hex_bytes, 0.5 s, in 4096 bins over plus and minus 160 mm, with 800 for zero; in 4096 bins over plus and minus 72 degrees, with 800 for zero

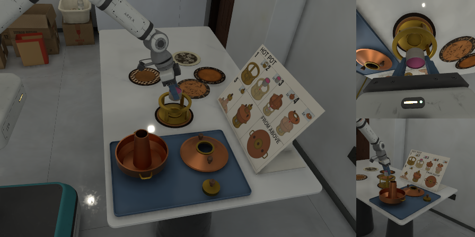R 31 654 911, 36 93 1, -2 0 100, 48. Camera 771, 4 65 76, 100 -6 0

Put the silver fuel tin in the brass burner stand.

8E47F8A7B7F8815804A68
